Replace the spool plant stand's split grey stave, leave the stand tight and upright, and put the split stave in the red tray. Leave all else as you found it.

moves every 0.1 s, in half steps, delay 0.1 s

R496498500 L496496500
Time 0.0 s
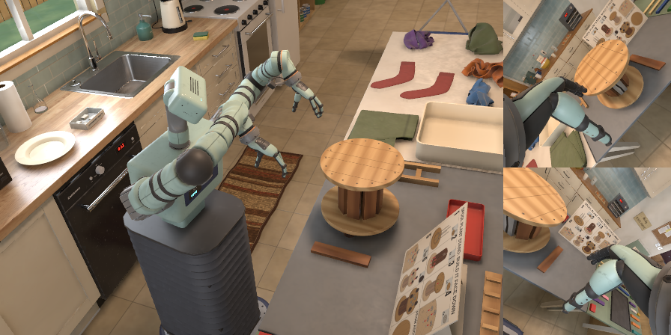C537 R489715536500600500585500448081t513490603i518589604m503590605e444663477 L524715614500600500415500552081t513510603i518411604m503411605e477713681

R496490500e491484506 L496490500e496492502
R494474501e474452514 L494474501e490472505
R494458501499500497500e465432520 L493458503499500497500e486452507
R493448500e465428520 L493448500e488444507
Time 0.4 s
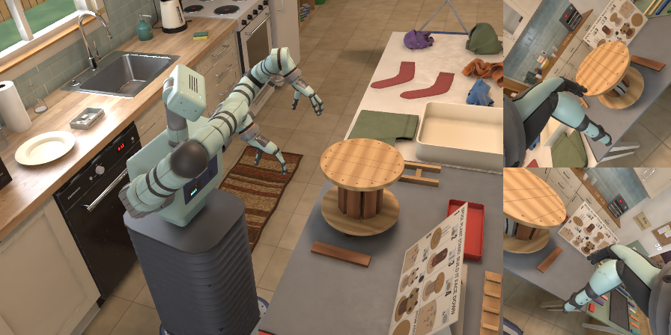C537 R489711536500600500585500448081t513490603i518589604m503590605e441658479 L524711614500600500415500552081t513510603i518411604m503411605e476710681

R494448498e469434518 L494446498e496442502
R499456497e477444516 L499454497e496448502
R502464497e484452514 L502466497e496456502
R502478497502500501500e492460512 L502480497502500501500e495466504
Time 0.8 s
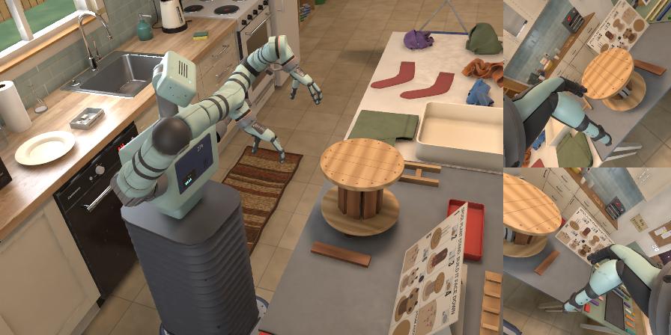C537 R489700536501600500586499448081t513490603i518589604m503590605e433641483 L523700614501600500415501552081t513510603i518411604m503411605e474695682

R499494497e497478508
hold
hold
hold
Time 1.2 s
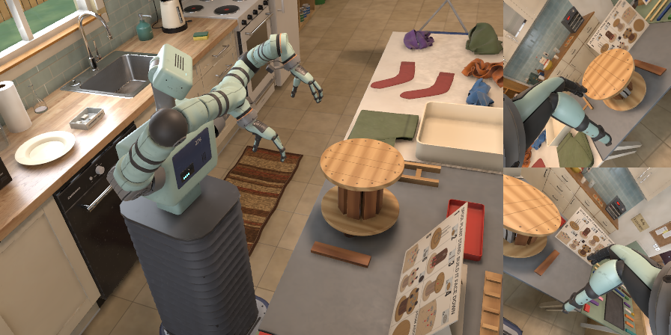C537 R489700536500600500586500448081t513490603i518589604m503590605e432638484 L524699614500600500415500552081t513510603i518411604m503411605e474692683

hold
B500502500
B501507498
B501515496
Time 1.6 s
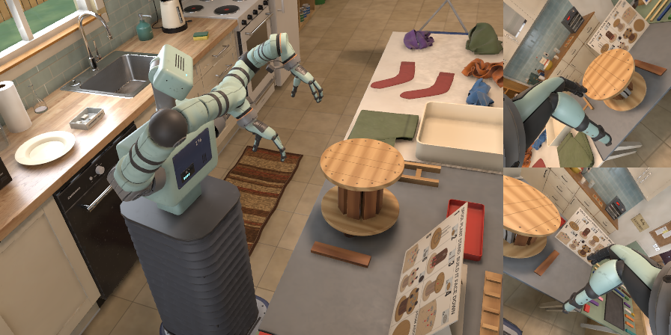C537 R489699536500600501585500448081t513490603i518589604m503590605e433638485 L524699615500600501415500552081t513510603i518411604m503411605e475693683

B502524494
B503532492
B504539491
B504545489
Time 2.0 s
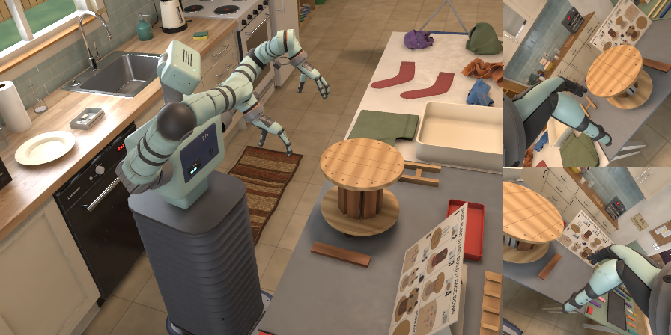C537 R497699545500600501584500446081t513490603i518589604m503590605e439638495 L533699623500600501416500554081t513510603i518411604m503411605e486693693

B505552487
B505557486
B506560486
B506563485
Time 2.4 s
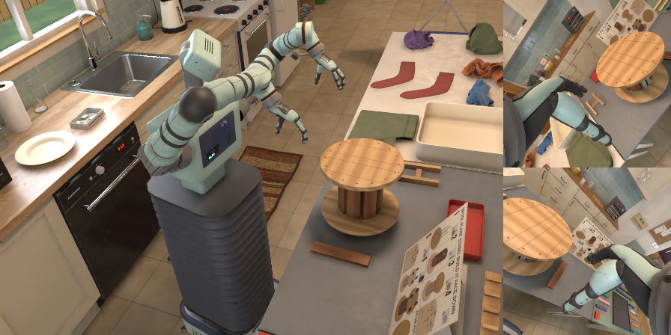C537 R511699562500600500582500443081t513490603i518589604m503590605e452638514 L551699638500600500418500558081t513510603i518411604m503411605e506693709

B506565484
B506566484
B506565485
B506563485
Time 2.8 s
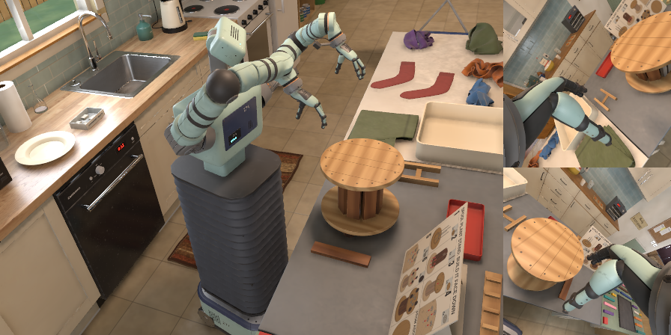C537 R529699580500600500579500439081t513490603i518589604m503590605e466638535 L573699655500600500421500562081t513510603i518411604m503411605e531693728

R495496497500500500500 B506560485
B506556486
B505552487
B504546489
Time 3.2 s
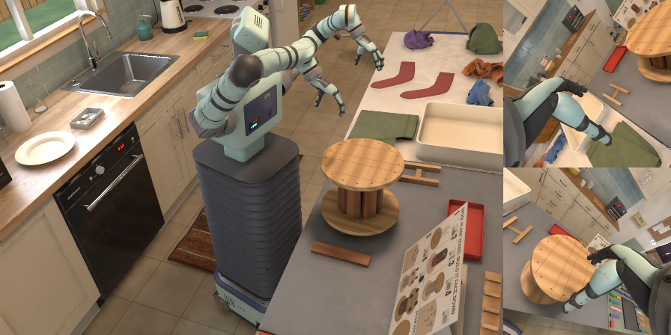C537 R545699595500600500576500435081t513490603i518589604m503590605e480638553 L592699667500600500424500565081t513510603i518411604m503411605e553692742

B504539491
B503531493
L493494496500500500500 B502524494
L492494495 B501515496
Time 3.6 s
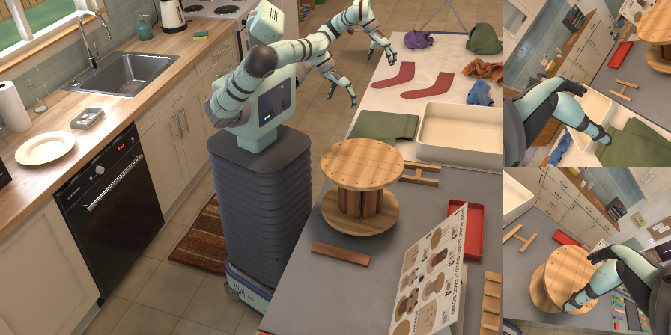C537 R555699604500600500575500433081t513490603i518589604m503590605e488638562 L603699675500600500426500567081t513510603i518411604m503411605e567692750

B501507498
hold
hold
hold
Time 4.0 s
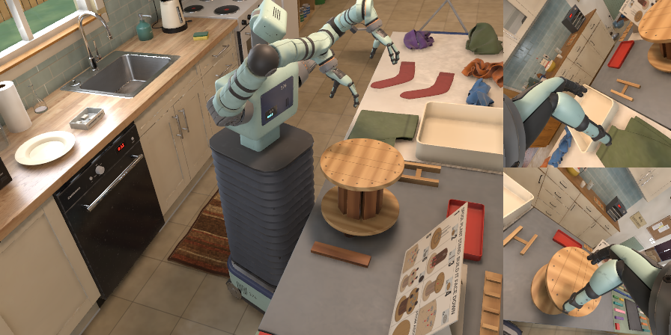C537 R555699604500600500574500433081t513490603i518589604m503590605e490638564 L604699675500600500426500567081t513510603i518411604m503411605e568692751

hold
hold
hold
hold
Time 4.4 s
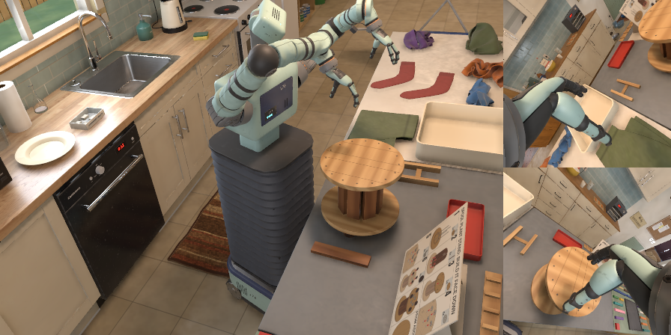C537 R556699605500600500574500433081t513490603i518589604m503590605e490638564 L604699675500600500426500567081t513510603i518411604m503411605e568693751

hold
hold
hold
Le507512497
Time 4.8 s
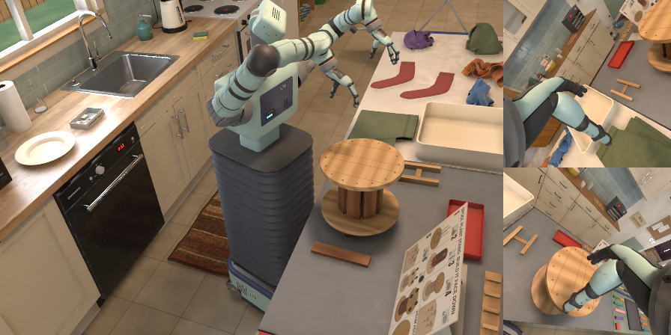C537 R555699604500600500574500433081t513490603i518589604m503590605e490638564 L604699675500600500426500567081t513510603i518411604m503411605e568692751

Le522530488
Le527536484
Le525532483
Le530538479
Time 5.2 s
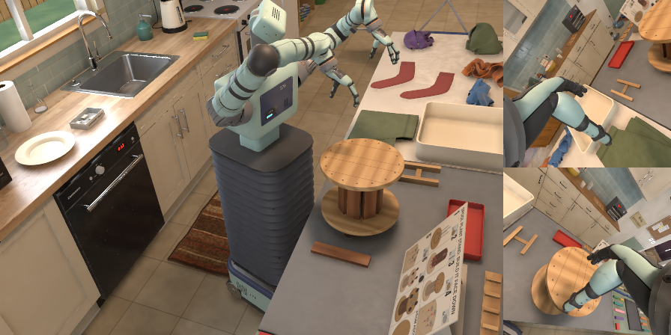C537 R555699604500600500574500433081t513490603i518589604m503590605e490638564 L604699675500600500426500567081t513510603i518411604m503411605e573699748

Re502498501 Le531538475
Le529534474
Le526532474
Le527534472
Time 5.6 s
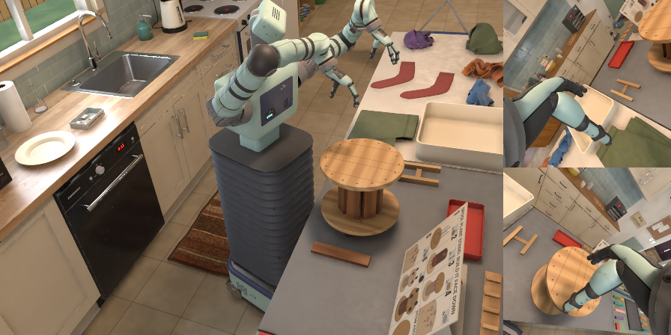C537 R555699604500600500574500433081t513490603i518589604m503590605e490638564 L604699675500600500426500567081t513510603i518411604m503411605e580707743

R494498498502502501500t500502501i500498501m500498500 L503496499501498498500t500498501i500502501m500502500e529528466
R464510489520512510500t500507501i500493501m500492500 L539492492504482486500t500493501i500507501m500508500e528508468
R430522476540524523500t500511501i500489501m500488500 L577486483511464472500t500489501i500511501m500512500e527482472
R415526469548530529500t500513500i500488500m500488500 L590486482521458468500t500488500i500512500m500512500e525462476
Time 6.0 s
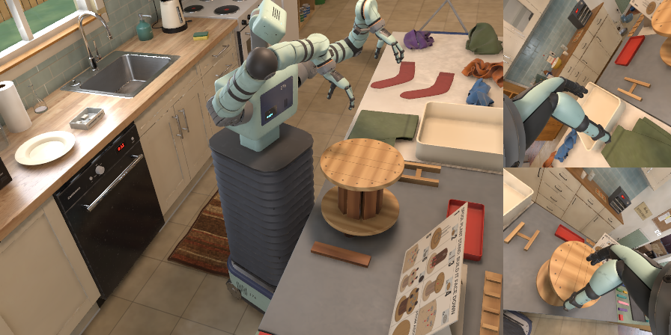C537 R548702603492598515567517428073t513496605i518582606m503582605e487641556 L614698674510599505417505556073t513504605i518418606m503418605e586708736

R415522469550532530500t500512500i500489500m500488500 L585486486530460472500t500488500i500511500m500512500
R418518476549532532500t500504500i500498500m500498500 L574488496540466476500t500496500i500502500m500502500e514422478
R424514482547532530500t500503500i500499500m500499500 L565490506545472479500t500498500i500501500m500501500e508416477
R432510484545532529500t500503500m500499500 L556490513550476482500t500498500m500501500e517436463
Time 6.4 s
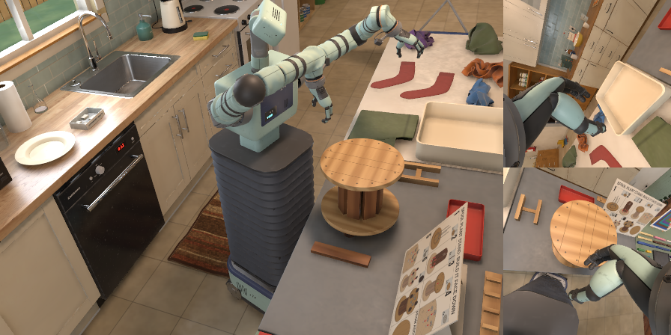C537 R530706598481583553541556428056t513505605i518574606m503575605e476652539 L632696673521590537406507535057t513495605i518426606m503425605e589690731

R436506485544532528500t501518498i500489499m500493499 L549488513554482487500t501482498i500511499m500507499e532472447
R443504482543534530500t502531494i499481498m500489498 L544482502559490490500t500497500i500502500m500502500e536484440
R446502480544536531500t499500500i500499500m500499500 L541480491564496494500t500494500i500505500m500503500e528468442
R450502477546536532500t499488502m500502501 L540476486565500495500t499506500i500498500m500500501e520456444
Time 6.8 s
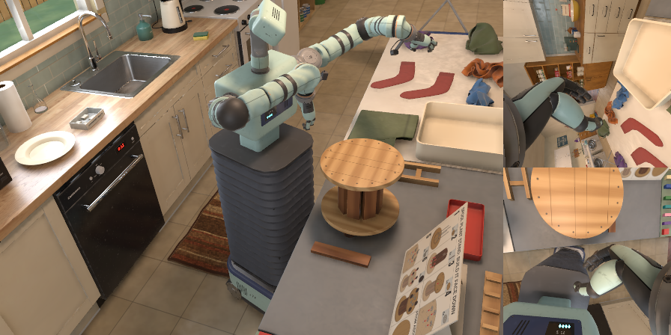C537 R518707595483556581508583445025t514526602i517561605m503566604e462663529 L643693676521564574404500527044t513487604i518431605m504429605e596683719

R454502472546538532500t499482502i501509501 L538470482566504493500m500501500e518464443
R462502471544538531500 L537468472565510492500t500504500e521486442
R470506469541538532500t500497500 L537468462565512492500e526512438
R480510465540540533500 L539470451565514492500e529536437
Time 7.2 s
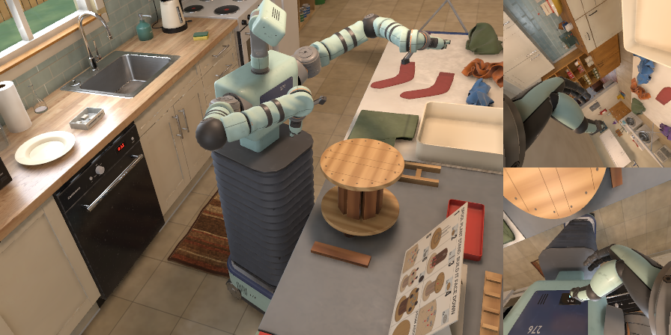C537 R511707589501523597475594478048t513509604i518570606m503570605e447673525 L653684670527520594405490529048t513491604i518430605m504430605e600679706

R487512461540540533500 L540472445564516489500e524534441
R496518459540540533500 L537474436564520486500e515514448
R502526461539540532500 L532474425564522486500
R508536465536540533500 L526478419563522484500
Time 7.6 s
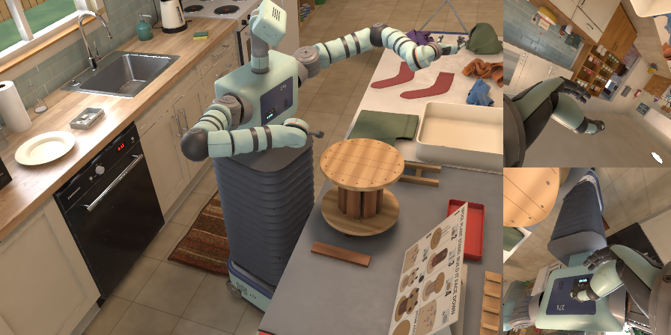C537 R511711580530496595450585519049t513509605i518570606m503570605e436680524 L662677655538472588408483535048t513491604i518430605m504430605e604682694

R517542470536540533500 L522482414562524481500
R524552477536540533500 L516488413560524477500
R527564484537540536500 L508494410558524476500e498488458
R519576486534540536500e500540496 L499500409557526475500e497490460
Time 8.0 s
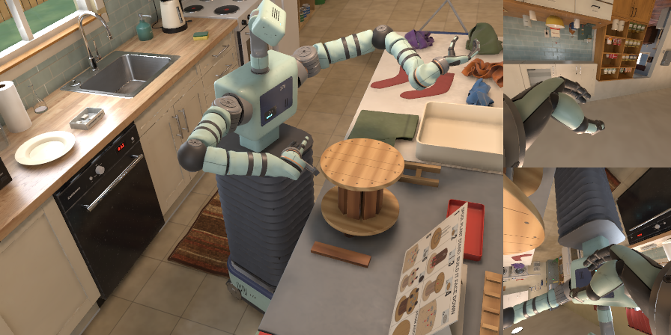C537 R516721574556484581443563552048t513509605i518570606m503570605e435686523 L665673637542436564411481541048t513491604i518430605m504430605e605681686

R505590484534542536500e494542498 L489506410556526472500e496492462
R499600480534542536500e494548498 L477514414556526469500
R496608476531540537500 L467522419553524465500
R520606477527536532500 L460534422550524463500
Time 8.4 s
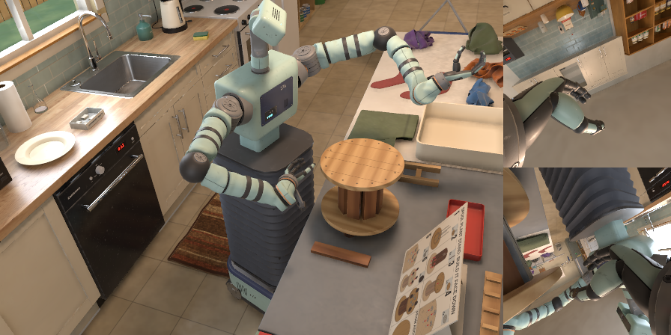C537 R519746568585487551453525585048t513509605i518570606m503570605e434700522 L661675613529406519415484550048t513491604i518430605m504430605e604679676

R557594482521530526500 L454542425548526462500
R582584487518526524500 L449556429548526459500
R591578488516524523500 L444564435546526458500
R568554491511518516500 L439572444544526454500e502538475
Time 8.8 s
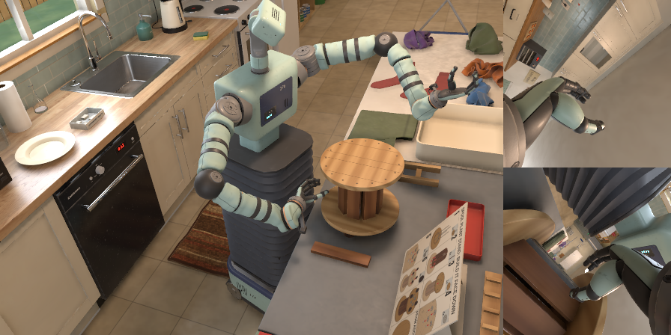C537 R536766563595497532469503595048t513509605i518570606m503570605e446717523 L649686596499402482422489561048t513491604i518430605m504430605e604683669

R527520499 L433580449542524453500e505552482
L432588458538524453500e504560483
R498494503500502500500 L434594466536526452500e500560481
R499496502 L440604471536526452500e497562479
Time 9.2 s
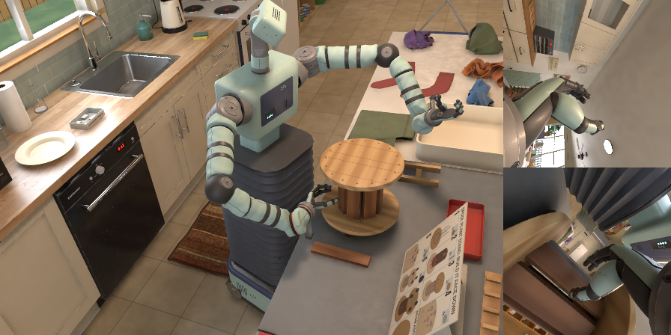C537 R539770563596500528472500596048t513509605i518570606m503570605e448719523 L635702586465415462431496572048t513491604i518430605m504430605e604691666

L446606477533524452500e495562475
L450610485529522455500e492566476
L452610490527524455500e488570478
L453610496525524454500e481570474
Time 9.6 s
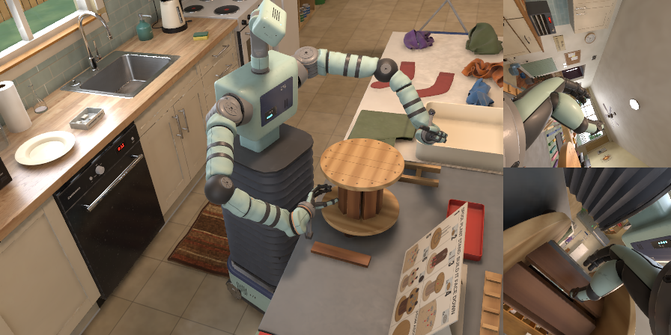C537 R539770562596500527473500596048t513509605i518570606m503570605e448720523 L621730580428447455447501585048t513491604i518430605m504430605e602708660

L452610500522522455500e477570473
L445604500520522458500e476562475
L435596498519520460500e480546480
L426590497517518463500e484528485
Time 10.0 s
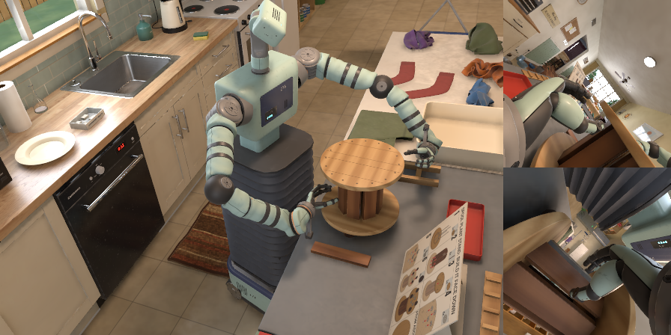C537 R539769562596500527473500596048t513509605i518570606m503570605e448720523 L610753579410476462461502592048t513491604i518430605m504430605e599718656

L418586497516518465500e488516485
L437560498512514474500e492510487
L472522499e495506492
hold
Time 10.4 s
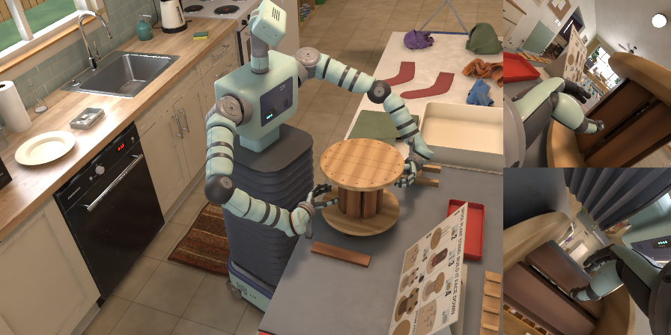C537 R539769562596500527473500596048t513509605i518570606m503570605e448720523 L595769578404500472472500596048t513491604i518430605m504430605e596722654

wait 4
L498496503
hold
R498496503
R498494503
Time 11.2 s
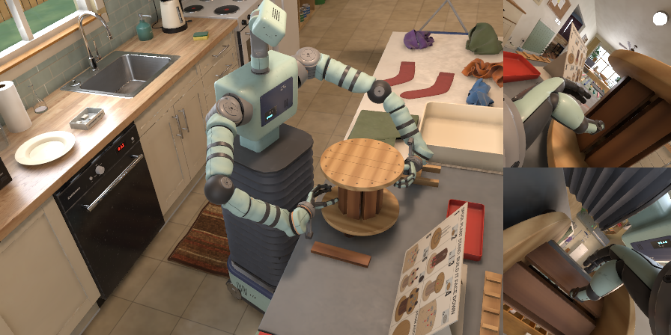C537 R539769562596500527473500596048t513509605i518570606m503570605e448720523 L596769579404500472472500596048t513491604i518430605m504430605e596722654

hold
hold
R502498504 L494496501
R518498509e524500499 L476496496498502499500
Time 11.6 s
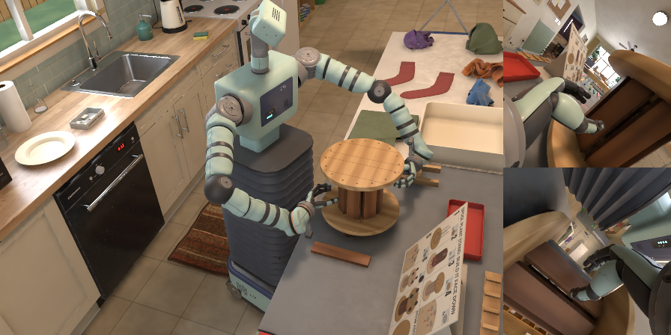C537 R539769563596500527473500596048t513509605i518570606m503570605e448720523 L595769578404500472472500596048t513491604i518430605m504430605e597722654

R532498513e535504501 L458496494
R530498512497498501500e529508502 L456496495
R524496511e522506502 L460496496
R519496508e518506502 L470496495
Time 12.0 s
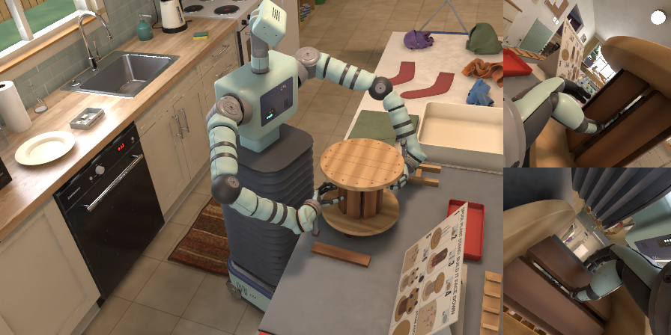C537 R545769565596500529471500596048t513509605i518570606m503570605e453720523 L587769577404500472472500596048t513491604i518430605m504430605e597718653

R515496507e515504503 L476496496
R508498505e511504502
Re509502501 L494496501
Lt500502500
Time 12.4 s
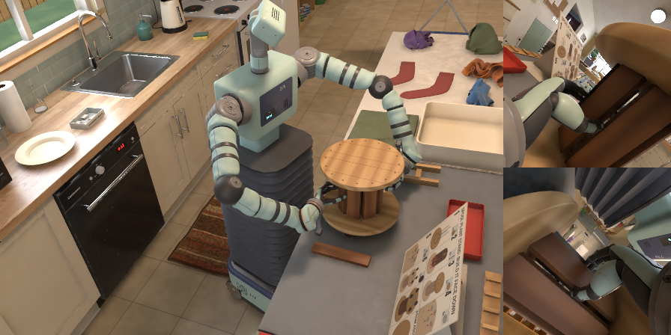C537 R547769565596500528472500596046t512511605i518569606m503569605e456721523 L584769576404500473473500596046t513489604i518431605m504431605e598717653

Rt501498500i500501500
Rt501499500i500498500m500498500 Lt500500501i500503500m500502500
R508496505i500495500m500495500 L493498500i500505500m500505500
R511496505 L491498499i500505500
Rt501501500i500499500m500501500 Li500501500m500499500
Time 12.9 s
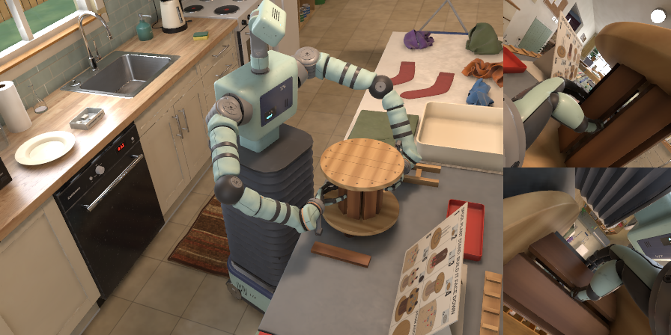C537 R548769566596500528472500596043t512511604i518566606m503566605e456721523 L584769576404500473473500596043t513489605i518433605m504433605e597717652

Rt501515498i499491498m500497499 Lt501485497i500508499m500503499
Rt503529493i499482496m500492498 Lt502470492i499518496m500508498
Rt504538487i499474493m500487497 Lt503461486i499525493m500513497
L494496501t503463487
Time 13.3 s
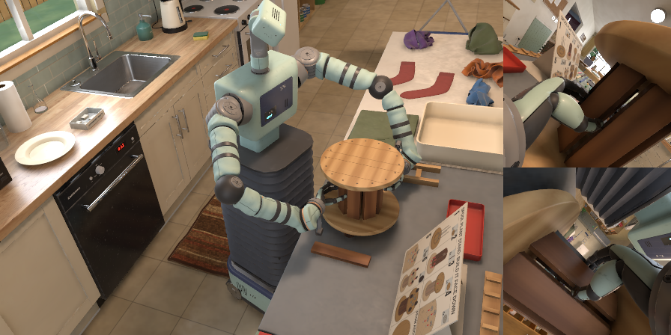C537 R548769565596500528472500596040t512513604i517566605m503566605e456721523 L583769576404500473473500596040t513487604i518434605m503433605e598717653

Rt504538487i500474493m500486497 Lt504462486i500526493m500514497
hold
hold
R506484506 L494486501500500500500
R506470506502500501500 L494472501502500501500e509480508
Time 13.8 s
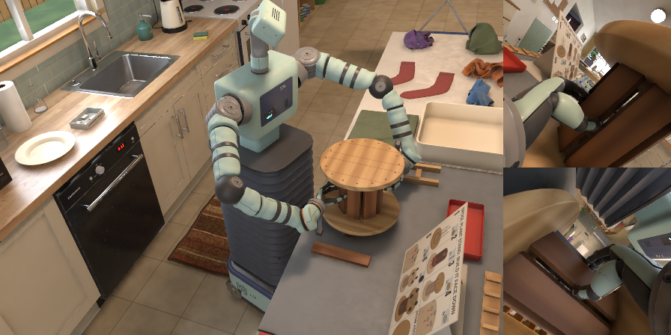C537 R548769565596500528472500596040t513513604i519565605m503566605e456720523 L583769576404500473473500596040t513486604i518434605m503434605e598716653

R504446505508500505500 L493452500507500507500e515466514
R503428507517500511500 L490440501516500513500
R502432508524500515500 L489448502518502516500
R500446507524502518500 L489464502521502519500
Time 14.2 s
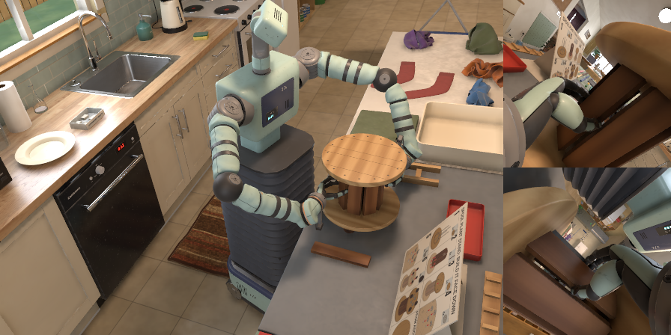C537 R549759565596505528472490596040t514513604i520565605m504565605e454714522 L584761576404496472473489596039t510486604i518434605m503433605e601707656

R502456504526502519500 L490472501523502520500
R506458502529500518500 L492474502525500521500e505484508
R506460502530500520500 L492478502526500522500
R505464503531500522500 L491482503528502523500
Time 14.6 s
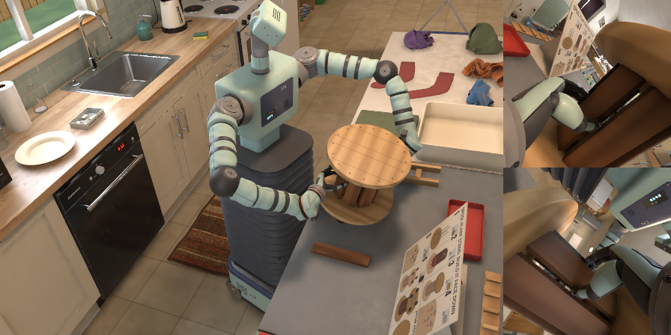C537 R549752565595514529477468592040t514513604i520564605m504565605e453709521 L583757576405487471476467591039t510486604i518434605m503433605e602702657

R505466503532500523500 L488484504530502524500t508463486m501516496e502492501
R506470502532502523500e514486500 L488488504530500524500e502494504
R506476502534502525500e514488500 L487492506531500525500
R507480500536502526500 L487496506533502526500e499498494
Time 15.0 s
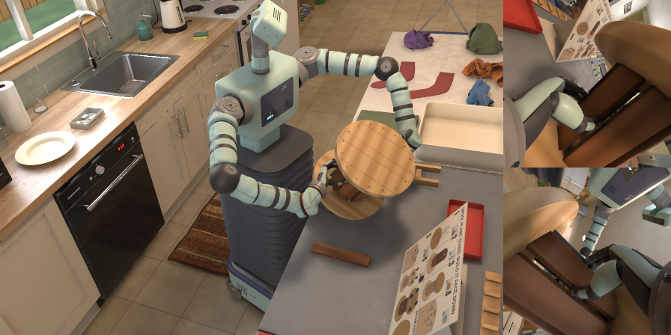C537 R549747565591524533486443581040t514512604i520564605m503564605e454706521 L583756577408477467485442580039t511485604i518434605m503433605e602699658

R507484497538502527500 L487498506535502527500e499502497
R507486497538500527500 L487498506535500527500e499498494
R508486498538500527500 L486496507536500528500e500502496
R508490498539502528500 L485498509536502528500e499502497
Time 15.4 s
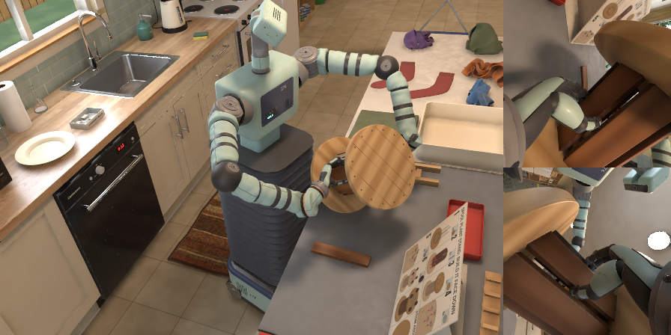C537 R550746563585533540501422562040t514511605i520563605m503564605e456705521 L582758578414468460501421561039t512485604i518433605m503433605e602699659

R507490497539502528500 L485496509538502529500t507464486i498528492e497498493
R508492495539502528500 L483496508538502529500e498500496
R508494495540500531500t502541485i497477493m501489497 L483494508538500529500e499500494
R508496495541500529500 L485494509540502531500e497496491
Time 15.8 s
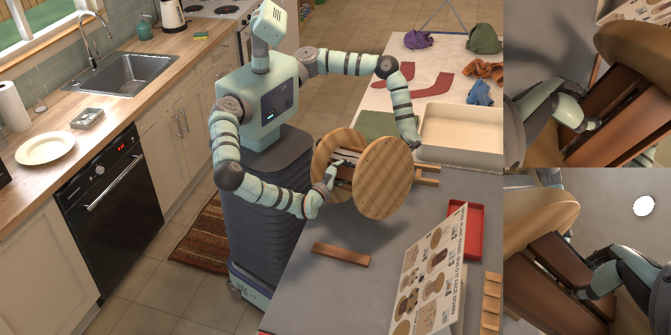C537 R552746561578538550521409536040t514511605i519563605m503563605e458705521 L580760580422463450520409536039t513484604i516433605m503432605e602699659

R509496497539502528500 L485492509540502531500e497498493
R508498495539502528500 L486492507538502529500t504465487m501517495e498502496
R508498495539500528500 L486488507539502528500
R507500497539500528500 L485488509541502529500
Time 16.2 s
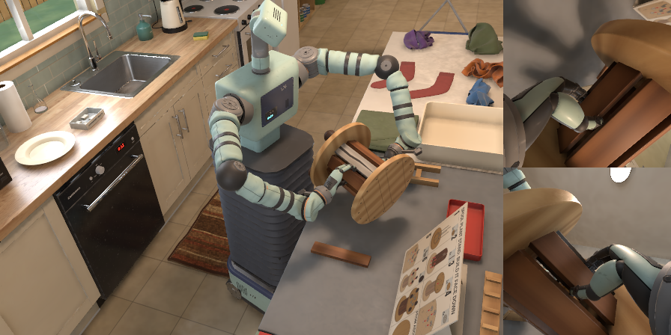C537 R553747559570538561543410508040t514511605i517563605m503563605e460705521 L579761582430463439541409507039t515484604i516432605m503432605e602699658

R507500497539502528500 L486486507540502531500e498504496
R507502497539502528500t501541485i500478493m501490497 L487488506538502529500e498510499
R506502499538500527500 L487486506538502527500e497504493
R506502499537500524500 L487484506538502527500t501465487e496500488
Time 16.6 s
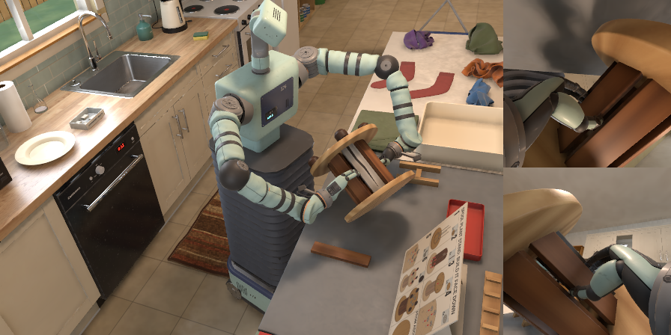C537 R555749558562533571561423481040t513511605i517563605m503563605e462704521 L577761584437468429560422481039t515484604i516432605m503433605e602699658

R506506499537502524500 L490486505536502528500e497506491
R504510500536502526500 L491490503536502526500e499516497
R503516502535500523500 L489494502536502526500
R503518502532500521500 L491496503534502525500
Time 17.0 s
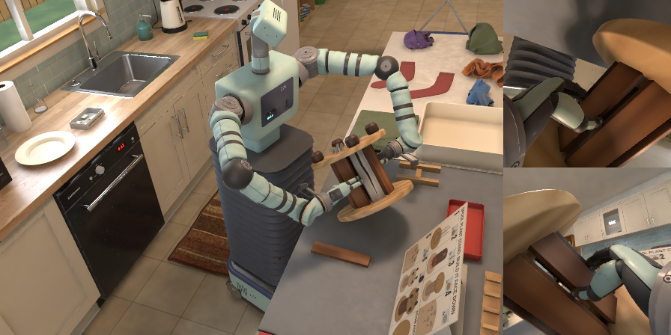C537 R556753556558523578575446462040t510511604i517563605m503563605e465705521 L577761585442478422573444462039t514484604i517433605m504432605e602701658

R502524504532500521500 L492502502532502523500
R502526504530500520500 L491506499530502524500
R500528504529502518500e524512506 L491510499529500521500
R501530506529502518500 L493510500529500521500
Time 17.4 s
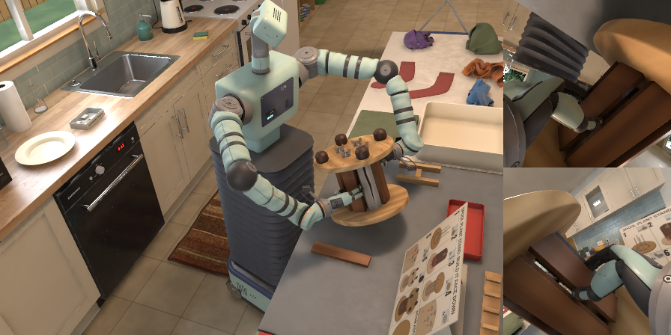C537 R556760555555513582581470451040t510511604i517563605m503564605e468708522 L576764586444487418581468450039t514485604i517433605m504432605e601705656

R501530506527500517500 L493512500527502520500
R500530507524500515500 L493514500526502519500
R500528507522500514500 L494514498524500518500
R500528507520500513500 L494514498521500516500
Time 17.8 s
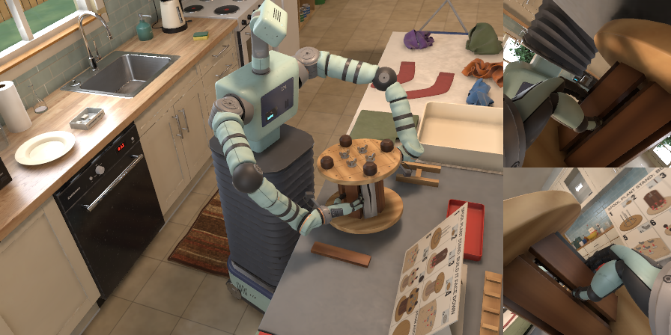C537 R556768555554504584584492446040t509512604i517564605m503564605e472712524 L576770586445497416583490446039t514485604i517433605m504433605e599711654

R500528507513500506500 L494518498512500510500
R500526507 L494522498
R500518507t507540486i500476493m501487496 L495518497
R500510507 L495512497
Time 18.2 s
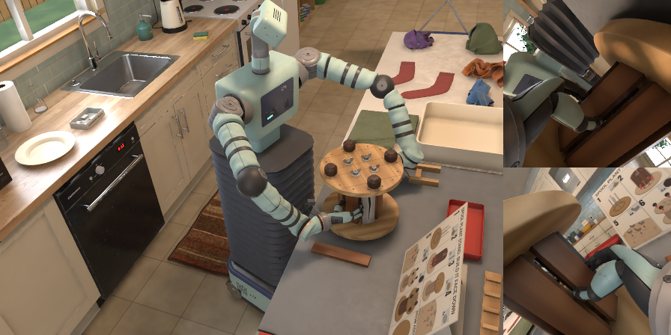C537 R556776555554500584584501446040t509512604i517564605m503565605e473718526 L576776586445500416584499445039t514485604i517433605m504433605e597718653

R500504507 L494506498
R500504507 L494500498t501464487m500516496
R500504507 L494502498
R500504507
